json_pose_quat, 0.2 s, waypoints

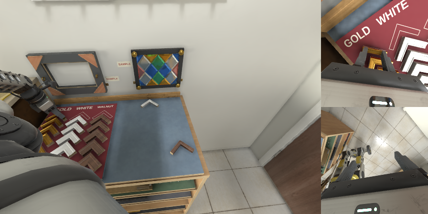R 272 -378 359, 0 0 -100, 0 -100 0, 110. L 210 738 54, 23 -1 -97, -8 -100 -1, 39. Base. Head 35 43. Camera 107 44 546, 60 42 -68, 57 -82 0
{"right": {"position": [0.272, -0.378, 0.359], "rotation": [0.002, -1.000, 0.000, 0.000], "gripper": 0.110}, "left": {"position": [0.210, 0.738, 0.054], "rotation": [0.002, -0.992, 0.038, -0.117], "gripper": 0.039}, "base": [0.000, 0.000, 0.000], "head": [0.611, 0.749]}

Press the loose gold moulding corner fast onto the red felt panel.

{"right": {"position": [0.273, -0.374, 0.360], "rotation": [0.000, -1.000, 0.000, 0.000]}, "left": {"position": [0.210, 0.738, 0.043], "rotation": [-0.005, -0.993, 0.039, -0.113], "gripper": 0.040}}
